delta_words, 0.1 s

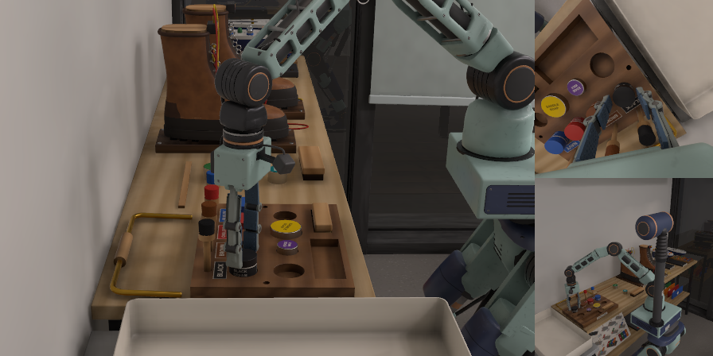R -34 614 1250, 0 100 0, -38 0 -93, 56. Base. Camera 687, 0 37 93, 100 -1 0

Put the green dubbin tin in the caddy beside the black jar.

R up 20 away 13 B500500500
